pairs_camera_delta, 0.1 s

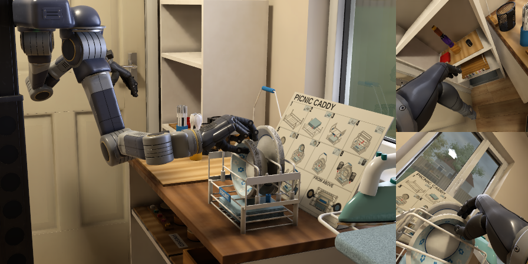R 124 27 1371, 81 44 40, 49 -87 -2, 22, tips 15 28 125, 23 65 125, 6 65 126, -10 40 62, -21 40 57. L -297 -144 2148, -1 97 23, -83 12 -54, 96, tips 15 12 123, 21 -106 124, 4 -106 125, -13 -107 122, -28 -104 102. Base. Camera 530, 0 -97 -23

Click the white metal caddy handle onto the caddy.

R: position x=+0 y=+0 z=+0 grip=+1 thumb thumb_x=+0 thumb_y=+0 thumb_z=+0 index index_x=+0 index_y=+0 index_z=+0 middle middle_x=+0 middle_y=+0 middle_z=+0 ring ring_x=+0 ring_y=+0 ring_z=+3 little little_x=+1 little_y=-1 little_z=+2 | L: position x=+0 y=+0 z=+0 rotation rx=+0.0 ry=+0.0 rz=-0.1
